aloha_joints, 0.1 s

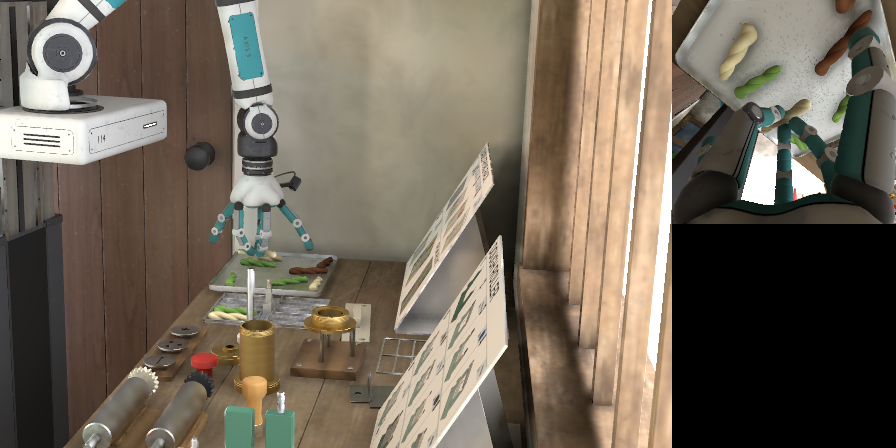R joints -34 37 132 0 11 117, 361 202 876, 0 0 -100, 12 -99 0, 11, tips 0 -13 147, 98 -32 140, 8 12 147, -8 11 146, -98 -32 140. Torso joints 794. Base. Camera 1112 -1691 1423, -29 93 -24, 95 30 2
[-0.588, 0.651, 2.299, -0.002, 0.189, 2.039, 0.07, 0.000, -0.013, 0.147, 0.098, -0.032, 0.140, 0.008, 0.012, 0.147, -0.008, 0.011, 0.146, -0.098, -0.032, 0.140, 0.794, 0.000, 0.000, 0.000]

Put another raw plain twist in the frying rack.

[-0.557, 0.602, 2.323, 0.000, 0.216, 2.007, 0.00, 0.000, -0.008, 0.144, 0.098, -0.031, 0.140, 0.006, 0.008, 0.144, -0.006, 0.008, 0.145, -0.098, -0.032, 0.140, 0.794, 0.000, 0.000, 0.000]
